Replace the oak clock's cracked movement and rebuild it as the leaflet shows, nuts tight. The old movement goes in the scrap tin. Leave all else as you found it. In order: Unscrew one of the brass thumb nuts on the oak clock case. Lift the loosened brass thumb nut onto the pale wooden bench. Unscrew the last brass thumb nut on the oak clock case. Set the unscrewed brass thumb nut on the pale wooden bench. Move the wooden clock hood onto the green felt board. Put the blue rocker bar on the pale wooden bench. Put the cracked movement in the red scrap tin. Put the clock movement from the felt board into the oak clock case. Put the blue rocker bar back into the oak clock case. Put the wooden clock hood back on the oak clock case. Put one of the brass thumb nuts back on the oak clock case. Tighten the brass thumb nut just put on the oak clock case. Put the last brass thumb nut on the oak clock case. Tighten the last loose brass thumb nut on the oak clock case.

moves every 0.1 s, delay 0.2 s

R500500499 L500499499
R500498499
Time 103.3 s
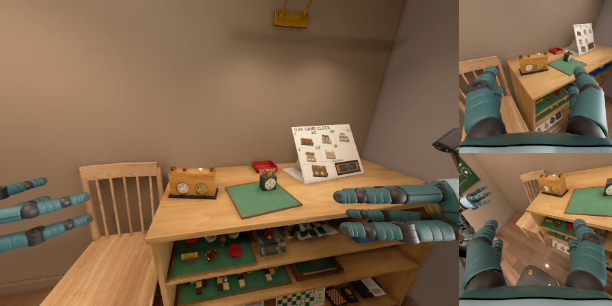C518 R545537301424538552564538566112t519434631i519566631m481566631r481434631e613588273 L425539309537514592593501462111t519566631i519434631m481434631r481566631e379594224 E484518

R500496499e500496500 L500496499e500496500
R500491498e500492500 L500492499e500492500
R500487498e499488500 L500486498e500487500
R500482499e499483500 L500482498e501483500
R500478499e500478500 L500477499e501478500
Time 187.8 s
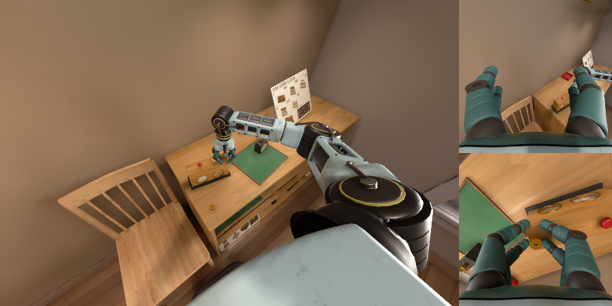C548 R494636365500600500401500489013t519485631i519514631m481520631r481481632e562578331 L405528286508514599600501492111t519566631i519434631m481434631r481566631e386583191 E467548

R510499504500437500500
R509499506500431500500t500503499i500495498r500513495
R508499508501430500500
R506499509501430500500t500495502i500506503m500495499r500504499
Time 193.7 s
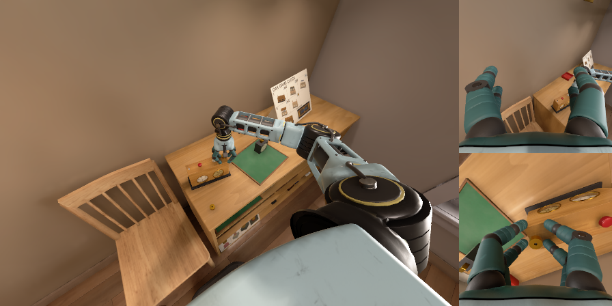C549 R494636365500600500400500491023t518481631i519520631m481521631r481479631e562579330 L405528286508514599600501492111t519566631i519434631m481434631r481566631e386583191 E467548

Rt500504501i500497501m500502501r500499501
R502500499500497500500t500504500i500497501r500499500
R502500500500493500500i500496501
R505500501500474500500t500502499i500498499m500495499r500505499
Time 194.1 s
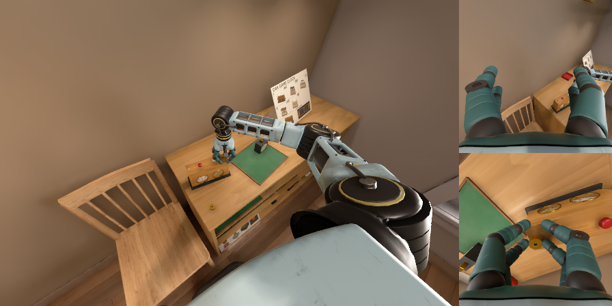C549 R494636365500600500401500489014t518486631i519516631m481519631r481481632e562578330 L405528286508514599600501492111t519566631i519434631m481434631r481566631e386583191 E467548

R508499502500453500500t500505498i500493497m500488497r500512497
R510499504501437500500t500508497i500489495m500484495r500516495
R510499506501432501500t500507497m500485495r500515495
R508499508500430500500m500485495
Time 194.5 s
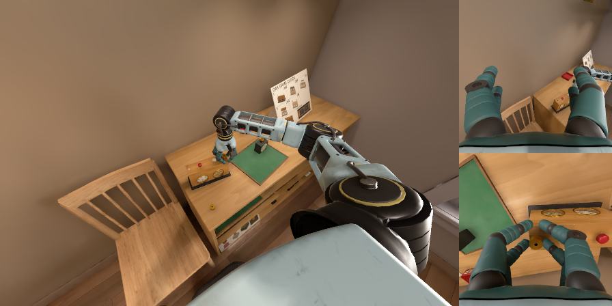C549 R496636365500600500411500455005t518490630i519511630m481518631r481483631e563578330 L405528286508514599600501492111t519566631i519434631m481434631r481566631e386583191 E467548

R506499509500430500500t500499500i500499500m500489497r500510497
R504499510501430500500t500497501i500504501m500494498r500505498
R502499510501430500500
R500499510501430500500t500499500i500502500m500491497r500507497
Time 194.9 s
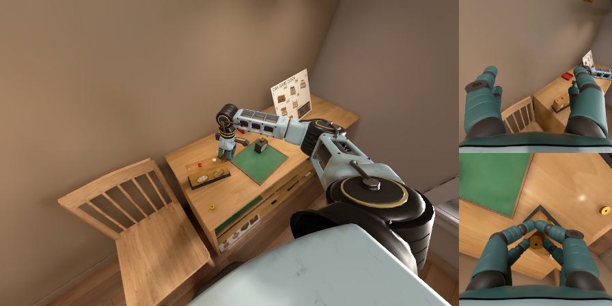C549 R498636368500600499473499404000t518493629i519507628m481518631r481484631e565575331 L405528286508514599600501492111t519566631i519434631m481434631r481566631e386583191 E467548

R497499510501430500500t500503499i500495498m500486495r500513495
R495499509501430500500t500505498i500493497m500485494r500515494
R493498508501430500500m500485495
R492498506501430500500r500514495
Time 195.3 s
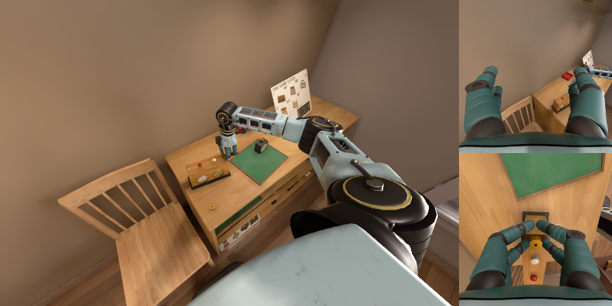C549 R498636372500600499554499416000t518492629i519508628m481518631r481483631e563574332 L405528286508514599600501492111t519566631i519434631m481434631r481566631e386583191 E467548

R491498504500430500500t500497502i500504502m500494499r500506499
R490499501500429500500m500494498r500506498
R490499499500430501500t500497501r500506498
R490499497501430501500t500502499i500498499m500490496r500511496
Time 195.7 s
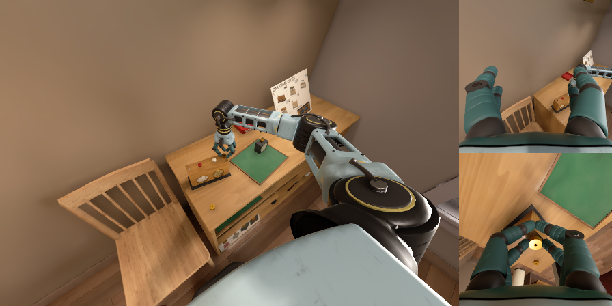C549 R494636374501600499599499484000t518492629i519508628m481518631r481482632e558573333 L405528286508514599600501492111t519566631i519434631m481434631r481566631e386583191 E467548

R491499495501430501500t500505497i500493497m500486495r500515494
R492499493501430500500t500505498m500486495
R494499491500433500500
R497499493500453500500t500499500i500499500m500491497r500511496
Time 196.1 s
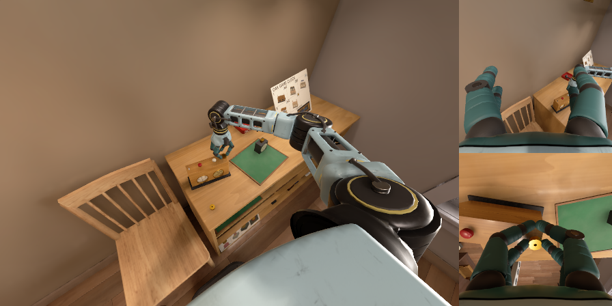C549 R491636373501600500578499563000t518493629i519507628m481517631r481482631e556572334 L405528286508514599600501492111t519566631i519434631m481434631r481566631e386583191 E467548

R499499496500475500500t500497501i500504501m500495498r500507498
hold
Rt500499501i500502501m500493498r500509498
Rt500503499i500495498m500488496r500514495
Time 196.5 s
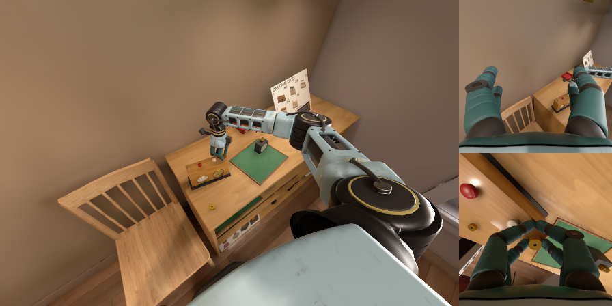C549 R489636371501600500537499593000t518492629i519508628m481517631r481482632e555571334 L405528286508514599600501492111t519566631i519434631m481434631r481566631e386583191 E467548

Rt500505498i500493497m500487495r500516494
R501499500500502500500t500500499i500499499m500491497r500511496
R502498501500507500500t500490501i500509502m500500499r500502498
R503498503500526500500t500484502i500516503m500506500r500496499
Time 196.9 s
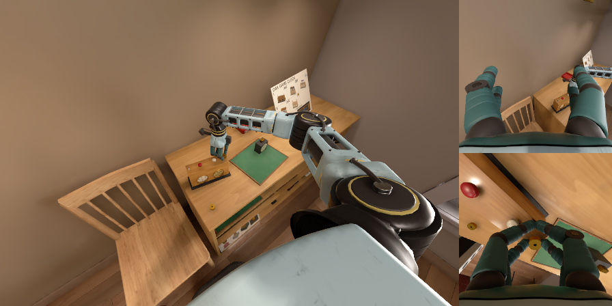C549 R489636371501600500536499593000t518493629i519507628m481516631r481482632e555571334 L405528286508514599600501492111t519566631i519434631m481434631r481566631e386583191 E467548

R506498506500547501500t500486502i500515503m500507500r500495499
R508499507500562501500m500507500r500495500
R510500506500567500500m500503500r500497500
R510500504500568500500r500499500e504500499
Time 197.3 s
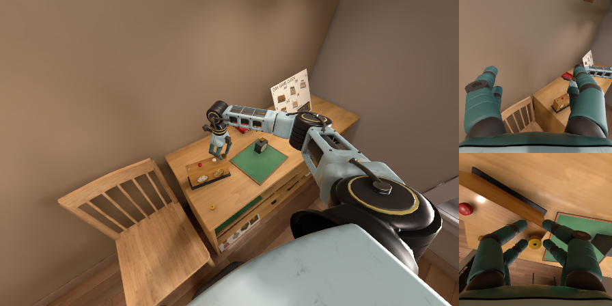C549 R490636373500600500566500575025t518479631i519520631m481521631r481478631e555572334 L405528286508514599600501492111t519566631i519434631m481434631r481566631e386583191 E467548

R511500501500569500500
R511499499500569500500
R511499497500569500500
R511499495500569500500
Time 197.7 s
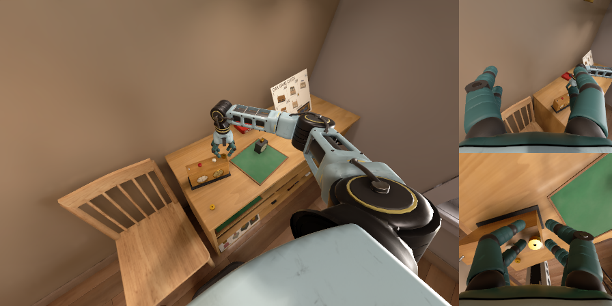C549 R494636374500600500600500502029t518477631i519523631m481524631r481476631e557572334 L405528286508514599600501492111t519566631i519434631m481434631r481566631e387584191 E467548

R510500493499569500500
R509500492499569500500
R507500490499569500500
R505499489500569500500
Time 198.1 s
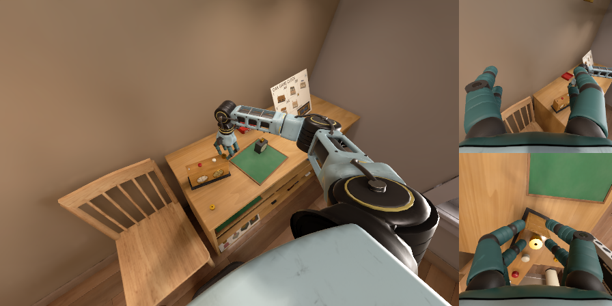C549 R497636373500600500569500428029t518477631i519523631m481524631r481476631e561573333 L405528286508514599600501492111t519566631i519434631m481434631r481566631e386584191 E467548

R503500488500569500500
R500499488500569500500
R497500488499569500500
R495499489499568500500
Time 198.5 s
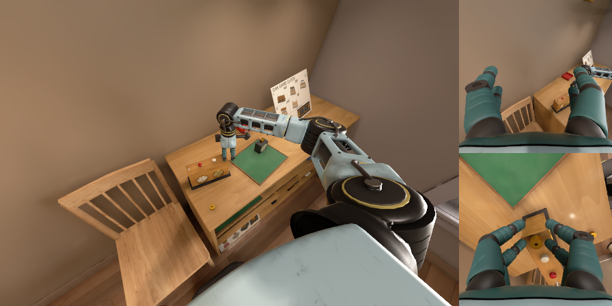C549 R498636369500600500494500400030t518477631i519523631m481524631r481476631e564574331 L405528286508514599600501492111t519566631i519434631m481434631r481566631e386584191 E467548

R494500490499568500500
R492499492500569500500e495504500
R492500494500566500500
R494500497500546500500
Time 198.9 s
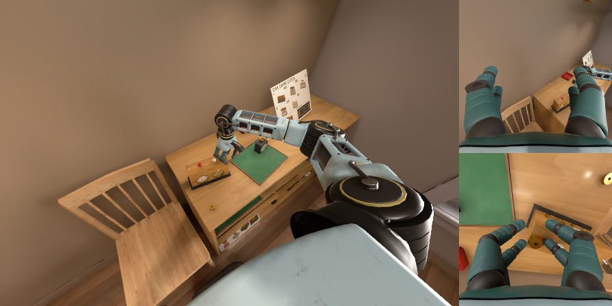C549 R497636366500600500423500436030t518477631i519523631m481524631r481476631e564577330 L405528286508514599600501492111t519566631i519434631m481434631r481566631e386584191 E467548

R497500498500524501500
hold
hold
hold
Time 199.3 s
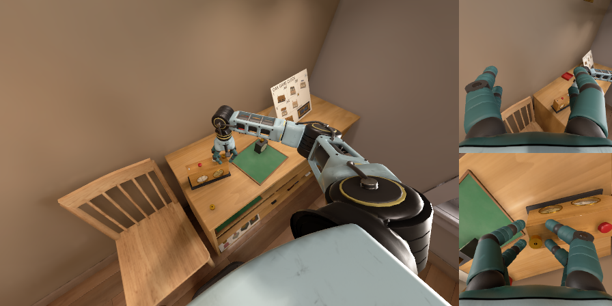C549 R494636365500600501402500482030t518477631i519523631m481524631r481476631e563578331 L405528286508514599600501492111t519566631i519434631m481434631r481566631e386583191 E467548

R501500499500499500500t500505500i500494500m500494500r500505500
Rt500502500i500498500m500498500r500502500
R501500499500499500500t500504499i500493498m500493498r500507498
R501500499500499500500t500504500i500495500m500495500r500504500
R501500499500498500500
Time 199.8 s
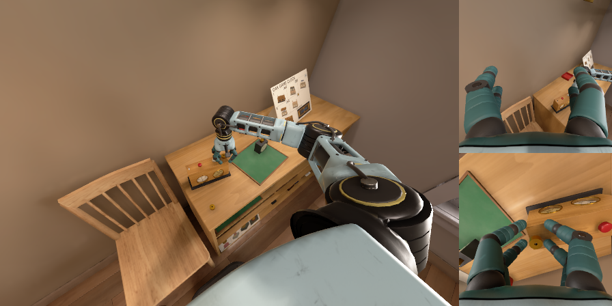C549 R494636365500600501402500482024t518480631i519520631m481521631r481479631e563578330 L405528286508514599600501492111t519566631i519434631m481434631r481566631e386583191 E467548

Rt500503501i500497501m500502501r500499501
R502499499500497500500t500504500i500496500r500498500
R502500500500493500500t500502500i500499500m500499500r500501500
R505500501500474500500t500503499i500495498m500492498r500506498
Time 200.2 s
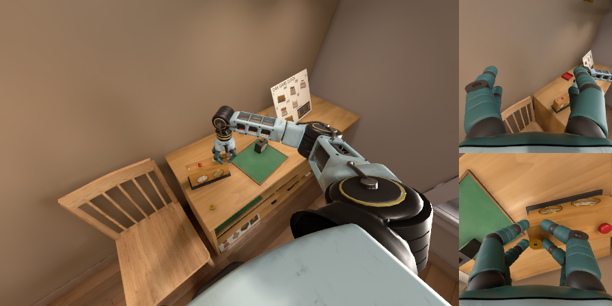C549 R495636365500600501402500481016t518484631i519515631m481519631r481481631e563578331 L405528286508514599600501492111t519566631i519434631m481434631r481566631e386583191 E467548

R507499503500454500500t500505498i500491496m500486496r500512497
R509499505500439500500t500507497i500488495m500484495r500514496
R509499507500433500500r500514496
R508499508501432500500
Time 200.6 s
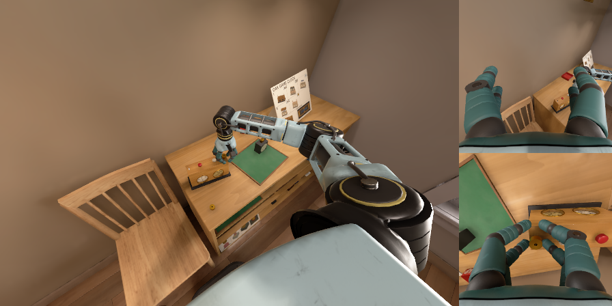C549 R496636365500600500410500456008t518487630i519511630m481518631r481482631e564577330 L405528286508514599600501492111t519566631i519434631m481434631r481566631e386583191 E467548

R506499509501431500500i500497499
R504499510501431500500t500496501i500505502m500494498r500504498
R501499511501431500500
R499499510501432500500i500505502
